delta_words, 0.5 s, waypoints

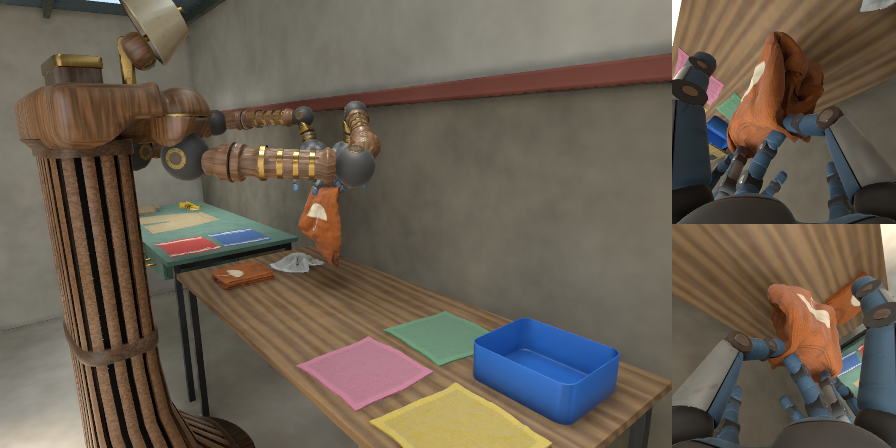R 10 230 1644, -21 94 27, -57 -34 75, 1, tips 0 -12 174, 116 0 177, 0 9 173, -116 0 177. L -68 231 1749, 21 94 -27, -57 34 75, 1, tips 0 12 174, 116 0 177, 0 -9 173, -115 0 177. Base. Camera 649, -1 22 98, 100 4 0

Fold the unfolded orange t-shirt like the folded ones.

R left 37 down 64 near 28 tipaway 0 close 1t500511493i500500500m500483489r500500500 L left 37 down 64 near 28 tipaway 0 close 1t500490494i500500500m500516489r499500500
